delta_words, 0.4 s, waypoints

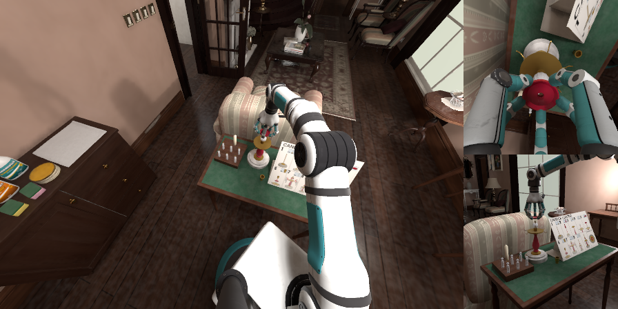R 189 650 587, 0 100 0, -85 0 -53, 51, tips 0 -33 146, 32 -10 146, 20 27 146, -20 28 146, -32 -11 146. Base. Camera 1705, 0 83 56, 100 0 0

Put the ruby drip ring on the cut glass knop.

R right 2 down 15 close 15t500514495i482506492m490484493r510483493l516507493 B500500500
